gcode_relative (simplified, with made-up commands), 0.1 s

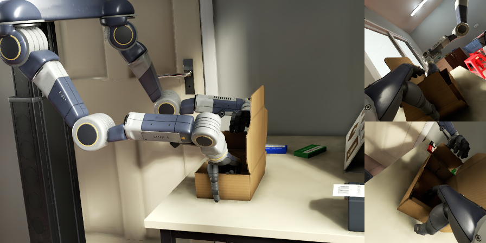R 527 23 16, 1 4 -100, -15 99 3, 73, tips 15 3 124, 24 91 125, 6 91 125, -10 40 67, -21 39 60. L 478 238 104, 19 -73 -66, -16 64 -75, 96, tips 15 15 122, 22 -104 125, 4 -107 126, -13 -107 122, -27 -101 104. Base. Camera 1125 -1115 498, -52 83 -21, 85 51 -7

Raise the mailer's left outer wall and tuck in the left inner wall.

T1 G91 G1 X0.0 Y0.0 Z0.0 A0.0 B0.0 C0.0 S79.6
T2 G91 G1 X1.6 Y-5.3 Z2.6 A-0.6 B-0.4 C0.0 S96.0
